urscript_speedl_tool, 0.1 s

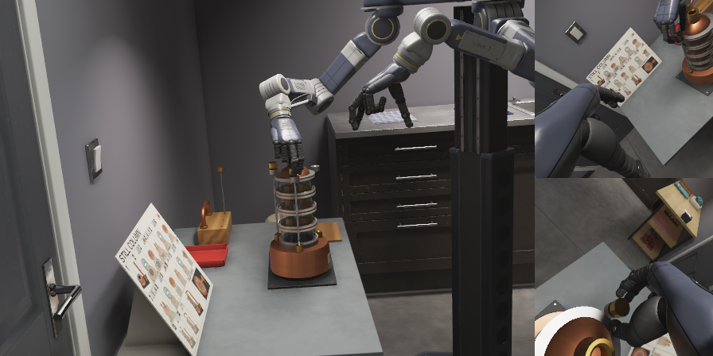R 40 420 1759, -1 100 1, 20 2 -98, 32, tips 14 23 124, 24 70 126, 7 71 126, -10 40 66, -21 40 59. L 238 261 1466, 0 100 0, 96 0 -28, 96, tips 15 12 123, 24 -106 124, 6 -106 125, -10 -41 66, -21 -39 60. Base. Camera 753, -2 24 97, 100 8 0

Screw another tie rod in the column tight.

speedl(in_tool([-0.005, 0.003, -0.002, -0.07, 0.02, -2.09]), a=5) # right
rq_move(168) # right
set_thumb([0.000, 0.000, 0.000]) # right
set_index([0.000, 0.000, 0.000]) # right
set_middle([0.000, 0.000, 0.000]) # right
set_ring([0.000, 0.000, 0.000]) # right
set_little([0.000, 0.000, 0.000]) # right
speedl(in_tool([0.000, 0.000, 0.000, 0.00, 0.00, 0.00]), a=5) # left
rq_move(0) # left
set_thumb([0.000, 0.000, 0.000]) # left
set_index([0.000, 0.000, 0.000]) # left
set_middle([0.000, 0.000, 0.000]) # left
set_ring([0.000, 0.000, 0.000]) # left
set_little([0.000, 0.000, 0.000]) # left
set_base([0.000, 0.000, 0.00])
